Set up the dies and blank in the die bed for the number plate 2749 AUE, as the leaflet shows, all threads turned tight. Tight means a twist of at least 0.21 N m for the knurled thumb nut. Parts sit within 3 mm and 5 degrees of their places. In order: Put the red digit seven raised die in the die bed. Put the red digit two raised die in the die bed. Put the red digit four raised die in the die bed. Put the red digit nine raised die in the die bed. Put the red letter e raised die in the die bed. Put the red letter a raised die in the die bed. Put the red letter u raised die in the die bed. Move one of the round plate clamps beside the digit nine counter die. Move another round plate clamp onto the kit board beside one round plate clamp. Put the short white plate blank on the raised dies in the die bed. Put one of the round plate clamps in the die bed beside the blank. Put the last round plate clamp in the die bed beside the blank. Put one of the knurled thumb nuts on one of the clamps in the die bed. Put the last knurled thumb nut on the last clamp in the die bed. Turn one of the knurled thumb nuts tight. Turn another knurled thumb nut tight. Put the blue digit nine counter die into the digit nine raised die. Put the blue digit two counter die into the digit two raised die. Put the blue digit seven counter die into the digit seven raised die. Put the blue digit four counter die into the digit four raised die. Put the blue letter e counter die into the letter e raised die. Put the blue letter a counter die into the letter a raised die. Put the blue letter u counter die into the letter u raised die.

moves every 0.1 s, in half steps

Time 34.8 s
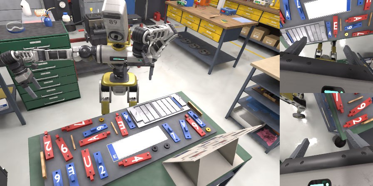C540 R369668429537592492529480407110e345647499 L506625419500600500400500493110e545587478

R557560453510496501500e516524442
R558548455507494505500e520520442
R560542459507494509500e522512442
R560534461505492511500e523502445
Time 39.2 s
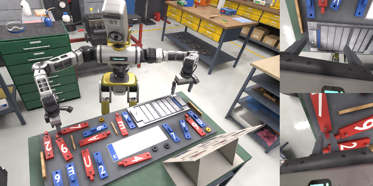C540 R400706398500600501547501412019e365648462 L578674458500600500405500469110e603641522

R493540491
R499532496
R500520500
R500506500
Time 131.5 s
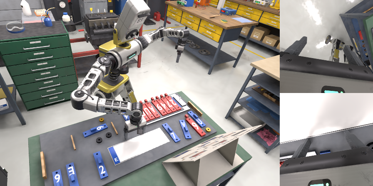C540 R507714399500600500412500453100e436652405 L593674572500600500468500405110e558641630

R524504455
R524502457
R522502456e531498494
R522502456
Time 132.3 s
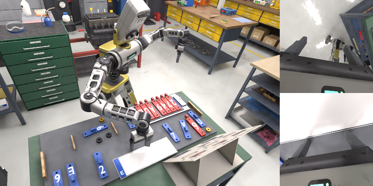C540 R516714382500600500411500454100e448653403 L593674572500600500468500405110e558641630

hold
hold
hold
R499480504
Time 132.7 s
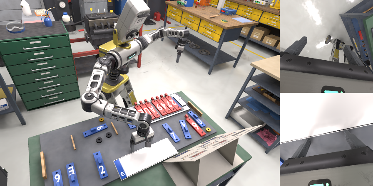C540 R517714381500600500412500453100e448653403 L593674572500600500468500405110e558641630

R503458504500506500500
R520454501500532502500
R539466495500558502509
R547480492499576504500
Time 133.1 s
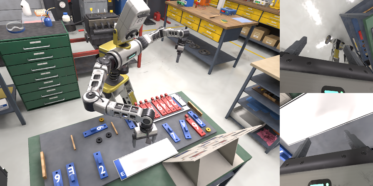C540 R521706381499600500403499475104e452651403 L593674572500600500468500405110e558641630

R547488492499586504500
R545494492499588504500
R543498492501588504500
R545498494501586504500
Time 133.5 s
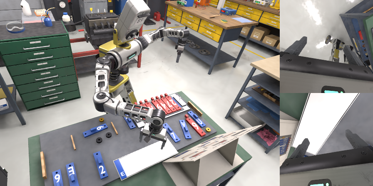C540 R531704379496600502408496538109e465652404 L593674572500600500468500405110e558641630

R545496496502582502500
R541496495502570502500
R535498494502558502500
R533500494500544500500
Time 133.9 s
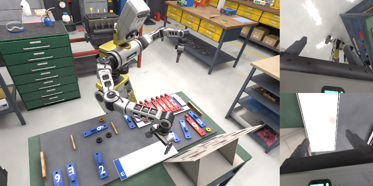C540 R539703378496600506441493580109e477651407 L593674572500600500468500405110e558641630

R529498496500532500500
R516498498500516500500
hold
hold
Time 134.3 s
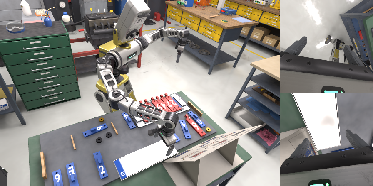C540 R543703378497600506453493588109e482651409 L593674572500600500468500405110e558641630

R483500490500500500500
R464500479
R447502471
R441506470500502500500
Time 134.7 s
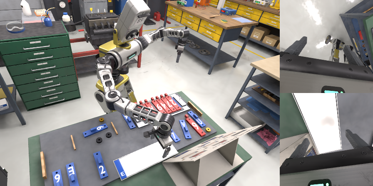C540 R537703374497600506453493588109e476651407 L593674572500600500468500405110e558641630

R455518476
R476530487500500500500
R491534495
R498528500
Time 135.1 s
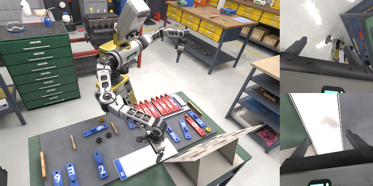C540 R530709371497600506454493588109e471653405 L593674572500600500468500405110e558641630

R500524500
R500520500
R500516500
R500514500
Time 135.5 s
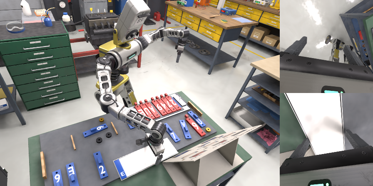C540 R530713370497600506454493588109e471655406 L593674572500600500468500405110e558641630

R500514500
R500514500
R502508498
R503502496
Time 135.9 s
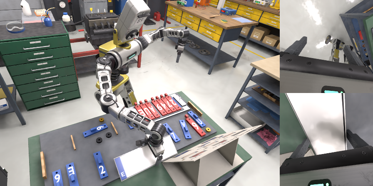C540 R530715370497600506454493588109e471656406 L593674572500600500468500405110e558641630

R503502494
R503502494
R503502494
R503500494
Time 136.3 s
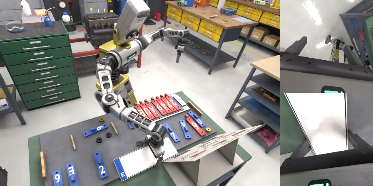C540 R531715369497600506454493588109e473656406 L593674572500600500468500405110e558641630

hold
hold
R500500498498500500492
hold
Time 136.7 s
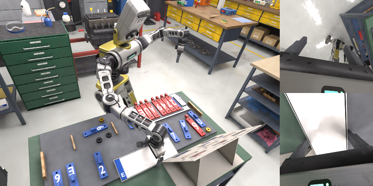C540 R531715369497600506454493588109e474656406 L593674572500600500468500405110e558641630

R500500498500500500500
hold
hold
hold
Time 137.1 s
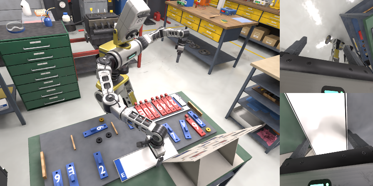C540 R531715369497600506454493588109e474656406 L593674572500600500468500405110e558641630

R501474506
R502444514500498500500
R504412533500490500500
R505400551500476500500e475458491
